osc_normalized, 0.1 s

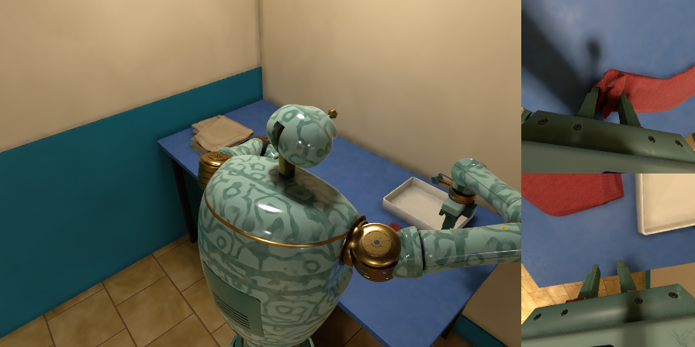R 479 -329 979, 0 0 -100, 98 -17 0, 30. L 305 6 818, 12 -23 -97, 42 -87 25, 33. Base. Camera -451 -370 1778, 61 52 -61, 63 -78 -4

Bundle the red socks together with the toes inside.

[0.000, 0.000, 0.000, 0.000, 0.000, 0.000, 0.46, 0.000, 0.000, 0.000, 0.000, 0.000, 0.000, 0.45, 0.000, 0.000, 0.000]
